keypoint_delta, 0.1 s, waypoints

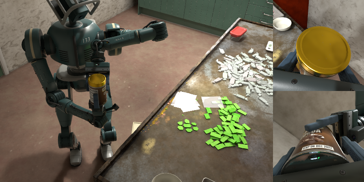R -165 756 944, 0 -100 0, -2 0 100, 105. L -162 752 941, 4 55 -83, -100 -1 -6, 76. Camera 1060, 1 63 78, 100 -2 0

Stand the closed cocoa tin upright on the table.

R499499499500499497502501507 L530480500510500501490500499
